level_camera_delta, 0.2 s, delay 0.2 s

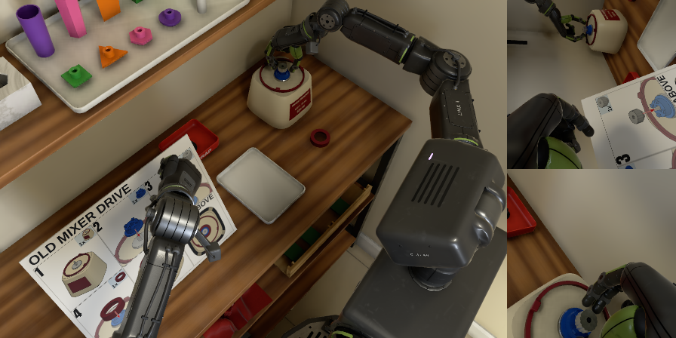R 96 980 981, -1 100 0, -94 -1 35, 34, tips 15 22 124, 24 71 125, 6 71 125, -10 41 65, -22 40 59. L -162 849 515, -58 72 37, -53 0 -85, 30, tips 15 -15 124, 15 -78 126, 7 -43 74, -10 -40 66, -21 -39 60. Base. Camera 1144, 1 84 55, 100 -1 0

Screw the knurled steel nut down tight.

R499500501501428500501t500500500i500500500m500499500r500500500l500499501 L500500500500500500499t500500500i500500500m500500500r500500500l500500499 B500500500
